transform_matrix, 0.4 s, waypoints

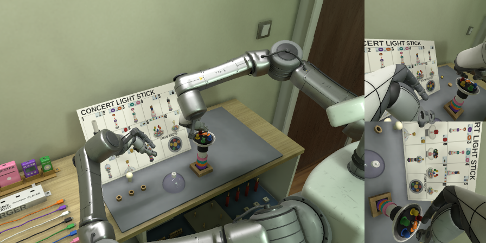R 608 9 218, -9 -72 -69, 91 21 -34, 5, tips 16 35 134, 17 66 135, 7 47 80, -11 43 71. L 622 218 215, -29 -65 -71, -91 41 0, 12, tips 15 -31 134, 16 -71 136, 7 -47 80, -11 -43 72. Base. Camera -137 686 986, 64 -50 -59, -60 -80 3
right matrix: -0.394 0.915 -0.092 0.608 0.659 0.211 -0.722 0.009 -0.641 -0.345 -0.686 0.218; gripper: 0.005; thumb: 0.016 0.035 0.134; index: 0.017 0.066 0.135; middle: 0.007 0.047 0.080; ring: -0.011 0.043 0.071
left matrix: -0.292 -0.912 -0.288 0.622 -0.645 0.410 -0.645 0.218 0.707 -0.002 -0.708 0.215; gripper: 0.012; thumb: 0.015 -0.031 0.134; index: 0.016 -0.071 0.136; middle: 0.007 -0.047 0.080; ring: -0.011 -0.043 0.072
base: 0.000 0.000 0.000

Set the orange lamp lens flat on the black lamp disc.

right matrix: -0.087 0.960 -0.266 0.611 0.811 -0.087 -0.579 -0.002 -0.579 -0.266 -0.771 0.218; thumb: 0.016 0.036 0.134
left matrix: -0.292 -0.912 -0.288 0.622 -0.646 0.410 -0.644 0.218 0.706 -0.002 -0.708 0.215; ring: -0.011 -0.043 0.071
